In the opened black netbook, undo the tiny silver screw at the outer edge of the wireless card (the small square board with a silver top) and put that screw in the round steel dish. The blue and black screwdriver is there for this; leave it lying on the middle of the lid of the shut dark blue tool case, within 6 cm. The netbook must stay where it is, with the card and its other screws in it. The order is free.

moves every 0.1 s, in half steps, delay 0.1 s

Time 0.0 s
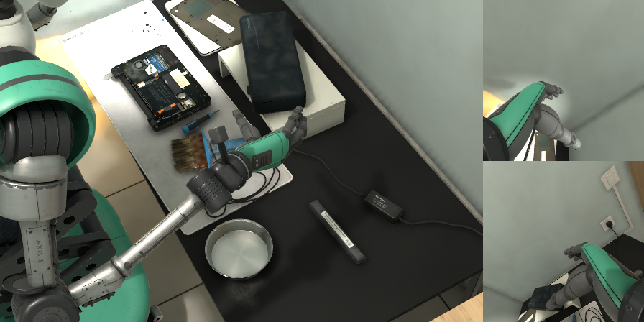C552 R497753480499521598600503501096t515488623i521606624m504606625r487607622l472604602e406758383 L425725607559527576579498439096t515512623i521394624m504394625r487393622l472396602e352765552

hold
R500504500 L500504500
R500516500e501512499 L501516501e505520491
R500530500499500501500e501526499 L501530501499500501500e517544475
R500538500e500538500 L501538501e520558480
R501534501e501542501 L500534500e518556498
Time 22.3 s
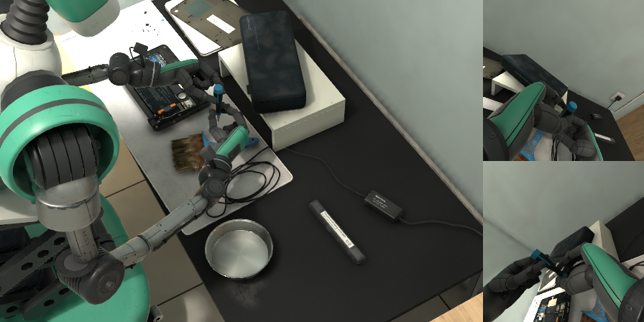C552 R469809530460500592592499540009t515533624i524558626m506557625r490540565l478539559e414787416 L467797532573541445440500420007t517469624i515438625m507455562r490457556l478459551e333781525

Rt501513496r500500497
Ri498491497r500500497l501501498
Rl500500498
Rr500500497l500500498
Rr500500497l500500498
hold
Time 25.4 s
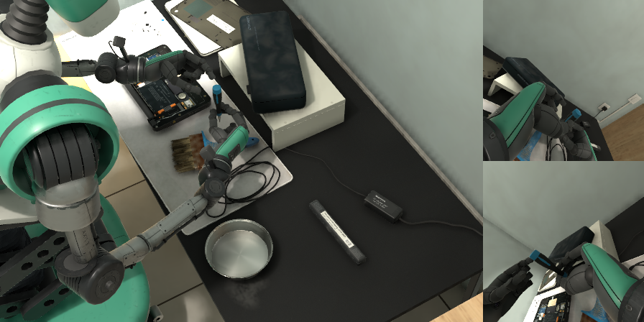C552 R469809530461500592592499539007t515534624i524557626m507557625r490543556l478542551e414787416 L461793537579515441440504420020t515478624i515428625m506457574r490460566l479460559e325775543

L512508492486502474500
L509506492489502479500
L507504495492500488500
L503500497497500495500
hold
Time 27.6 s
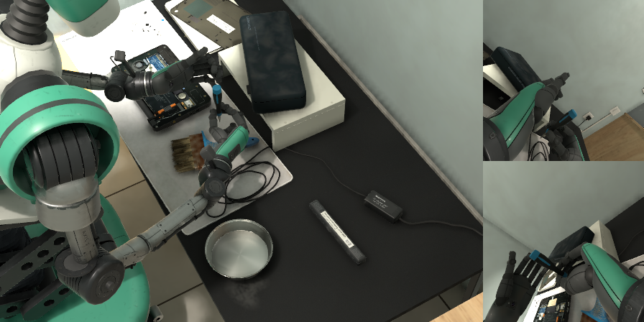C552 R469809530460500592592499540007t515534624i524557626m507557625r490543556l478542551e413787416 L463793535580498440440506420000t565404580i523418606m505413613r487419607l468426595e330775550

Lt499500500
L509498492
L529496480497500503500
L542494471t501501500
L546494466497498503500
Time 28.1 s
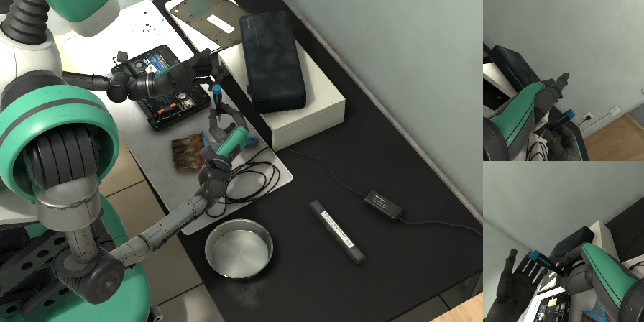C552 R469809530460500592592499540007t515534624i524557626m507557625r490543556l478542551e414787416 L467793532580498440440505420000t564404580i523419605m505416612r487422606l468431591e334779545

L542494462497498503500
L539494460497500503500
L532498459
L525500460
L515500471
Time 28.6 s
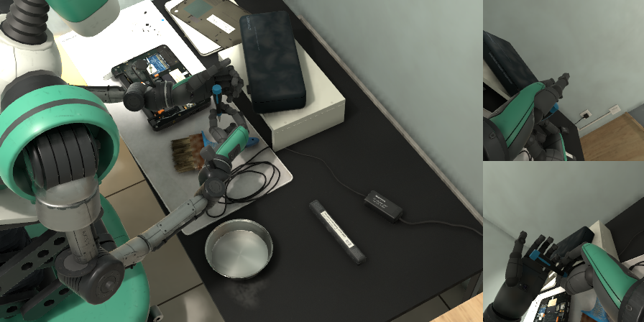C552 R469809530460500592592499540007t515534624i524557626m507557625r490543556l478542551e414787416 L477792522580498440440502420000t565404580i523419605m505416612r487422606l468431591e342784533

L506498487
hold
Rt501513496i499493497m499495498
L500500500
Li499513493m500514492r501514492l502511493
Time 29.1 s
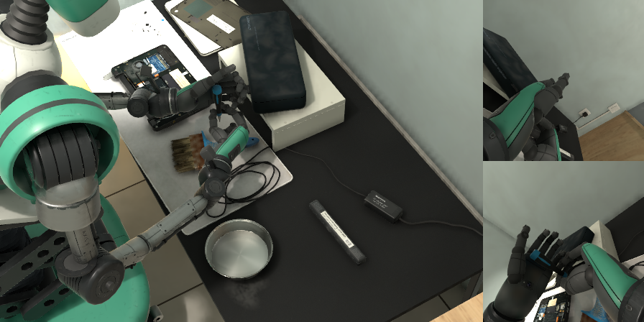C552 R469809530460500592592499540007t515534624i524556626m506557625r490543556l478542551e414787416 L479792519580498440440502420000t565404580i523419605m505416612r487422606l468431591e343785531

hold
Li500512492m500513491r501513492l501510493
Li500510491m500511490r500510490l501508492
Li500509491m500510490r500509490l501507491
Li500508490m500509489r500508489l500506491
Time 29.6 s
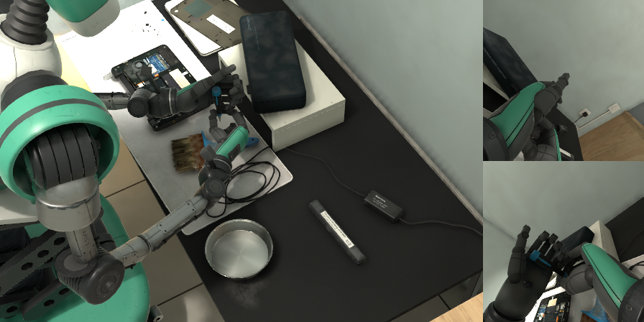C552 R469809530460500592592499540007t514534624i524556625m506557625r490543556l478542551e413787416 L479792519580498440440502420000t565404580i522437592m505436598r488441592l471446580e343785531

Li500506490m500507489r500506489l500504491
Li500506490m500507489r500506489l500504491
Li500506489m500507488r500506489l500504491
Li500506489m500506488r500506488l500500501
Li500504491m500505490r500504491l500499502
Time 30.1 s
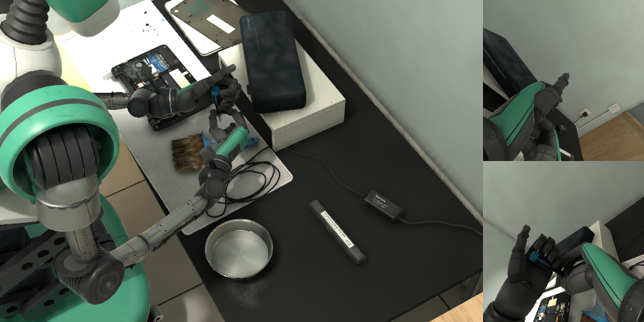C552 R469809530460500592592499540007t514534624i524556625m506557625r490543556l478542551e413787416 L479792519580498440440502420000t565404580i523448575m505448579r488451574l471453566e343785531

Lt499500500i500499500m500499500r501500500l500499500
Lt498499500i500499500m500499500r500499500l500500499
Lt496498499i500500499m500500499r500500499
Lt494497499i500500499m500500499r500500499l500500499
Lt494497499i500500499m500500499r500500499l500500499
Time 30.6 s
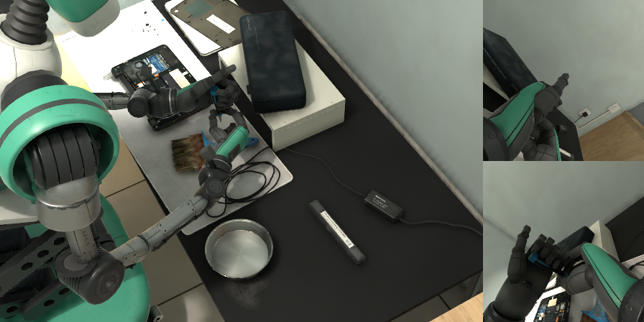C552 R469809530460500592592499540007t514534624i524556625m506557625r490543556l478542551e413787416 L479792519580498440440502420000t562403579i523450570m505450573r488454570l471452568e343785531

Rt503513496 Lt495498499
hold
Lt498499500i500500499m500500499
Lt498499500
Li500500499m500500499r500500499
Li500500499m500500498
Li500500498m500500497r500500498l499500499
hold
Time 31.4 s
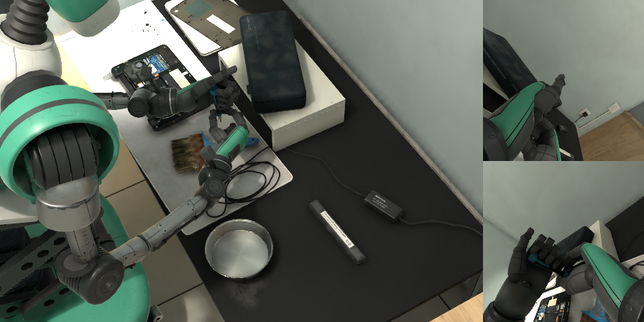C552 R469809530461500592592499539007t514534624i524556625m506557625r490543556l478542551e413787416 L479792519580498440440503420000t554400578i522450569m505450571r488454569l471452567e343785531

Li500500498m500500497r500500498
Li500500498r500500498l500500499
hold
hold
Lm500500499r500500499
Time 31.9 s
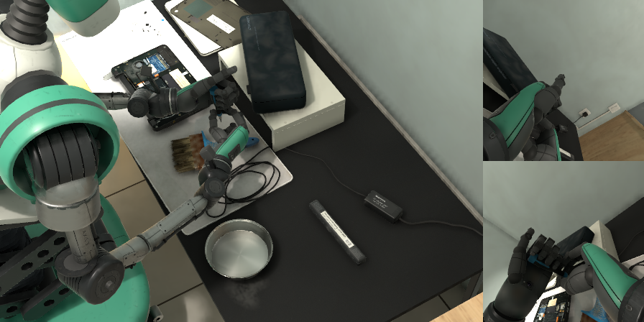C552 R469809530461500592592499539007t514534624i524556625m506557625r490543556l478542551e413787416 L479792519580498440440502420000t554400578i522450567m505450569r488454568l471452566e343785531

hold
hold
Rt504514495i499495498
Li500500498m500500497r500500498
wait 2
Rt502507498i499497499m500497499 Li500500498r500500498
Rt500500501i500500501m500499500 Lm500500497
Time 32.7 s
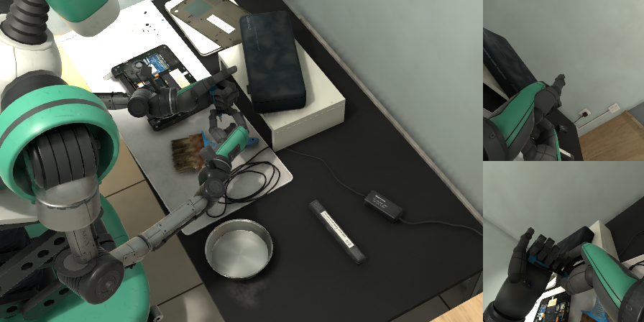C552 R469809530461500592592499539007t514535624i524556625m506557625r490543556l478542551e413787416 L479792519580498440440503420000t554400578i522451566m505451568r488455567l471452566e343785531

Rt500499500i500501500m500501500
Rt500499500i500502500m500502500 Li500500498r500500498
Rt500499499i500503499m500503499 Ll499500499
Rt501498499i500504500m500503500 Lm500500497r500500498
Rt501492500i501513500m500509500r500498504l501498502 Li500500498
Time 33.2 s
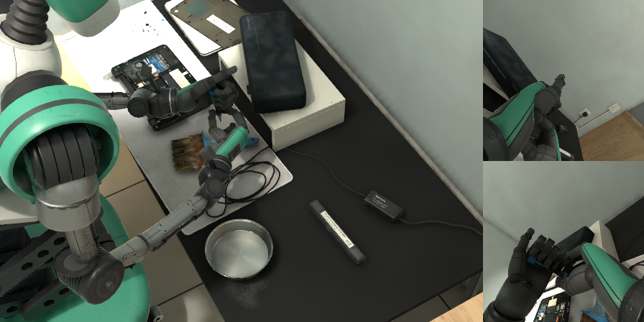C552 R469809530461500592592499539012t514532624i523557625m506560625r490543556l478542551e413787416 L479792519580498440440502420000t554400578i522452566m505452567r488456566l471452566e343785531

Rt501491500i501516500m500510500l501497503 Lr500500498l500500499
Rt500494501i500516500r500498507l500498505
Ri500511500 Li500500498r500500498
Rr500500504l500500502 Ll500500499
Ri500502500r500500502l501500502
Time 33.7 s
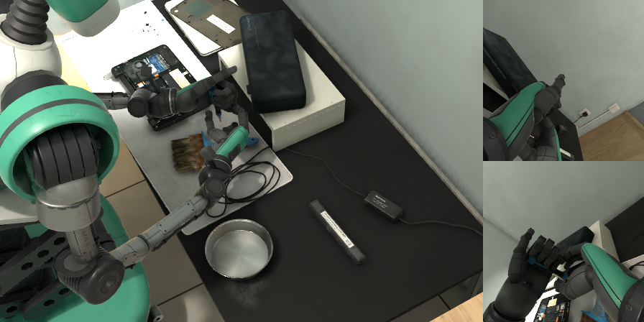C552 R469809530461500592592499539035t515523625i524576625m506570625r490540563l478539556e414787416 L479792519580498440440502420000t554400578i522453565m505452567r488457565l471452565e343785531

Ri500498501r500500502 Lm500500498
Ri500494501r500500502l500500502
Ri500493500l500500502
Ri500493500
Li501500500m500500499r500499500
